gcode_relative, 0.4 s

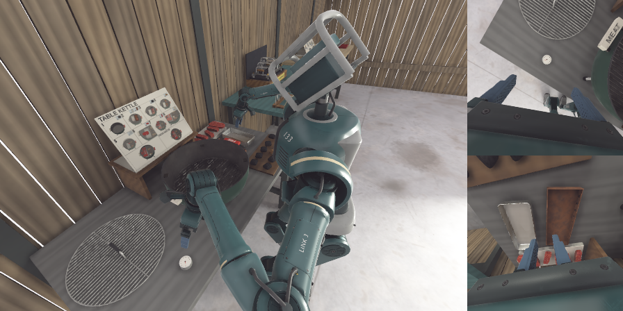R 409 -510 202, 23 -11 -97, 27 96 -4, 30. L 390 304 300, 30 0 -95, -1 -100 0, 110. Base. Camera 150 637 856, 21 -77 -61, -98 -21 -7

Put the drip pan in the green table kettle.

T1 G91 G1 X43.6 Y-53.7 Z-62.2 A-0.2 B-6.9 C-6.2 S29.9
